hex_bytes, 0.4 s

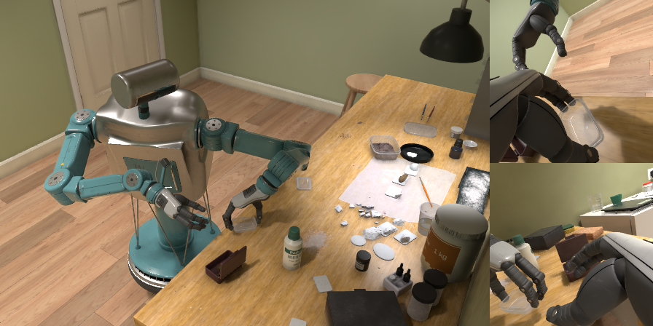R -117 821 964, 88 47 7, 15 -15 -98, 58, tips 15 10 124, 21 83 126, 4 83 125. L 5 857 979, 0 100 0, 98 0 21, 67, tips 16 -6 124, 21 -87 125, 4 -88 125. Camera 901, 0 55 83, 100 -1 0

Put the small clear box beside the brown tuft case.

8008007FF80080080064C8008008008008008008008008007AA779904806804963758800800800800800800800800800
